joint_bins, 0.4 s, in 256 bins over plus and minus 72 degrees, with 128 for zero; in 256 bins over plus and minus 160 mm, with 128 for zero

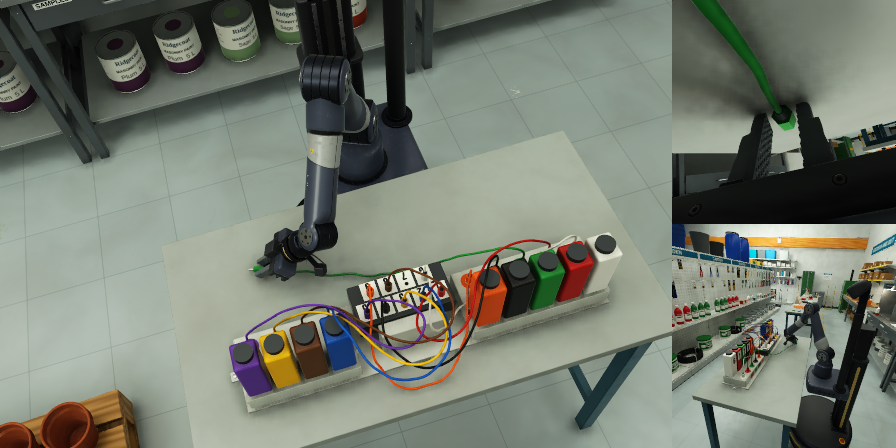R joints 27 33 102 -58 56 -58, 350 -326 16, -25 -66 -71, 94 -35 -1, 24. Torso joints 378. Base. Camera 1222 -237 1443, -55 7 -83, 27 96 -10

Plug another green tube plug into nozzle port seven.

128 128 128 128 128 128 1 128 128 128 128
